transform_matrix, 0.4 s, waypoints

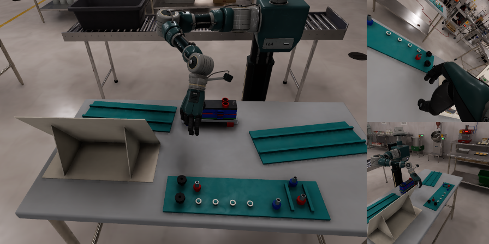R 578 -348 136, 0 -1 -100, 98 -22 0, 46, tips 15 16 124, 23 77 125, 6 78 125, -10 40 66, -21 39 59. Base. Camera 1254 -326 751, -75 -8 -66, -7 100 -4
matrix: 0.220 0.976 -0.002 0.578 0.976 -0.220 -0.006 -0.348 -0.006 0.000 -1.000 0.136; gripper: 0.046; thumb: 0.015 0.016 0.124; index: 0.023 0.077 0.125; middle: 0.006 0.078 0.125; ring: -0.010 0.040 0.066; little: -0.021 0.039 0.059
base: 0.000 0.000 0.000

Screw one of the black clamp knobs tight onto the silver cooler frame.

matrix: 0.394 0.919 -0.013 0.735 0.919 -0.394 -0.002 -0.394 -0.006 -0.011 -1.000 0.094; thumb: 0.016 0.017 0.125; middle: 0.006 0.077 0.125
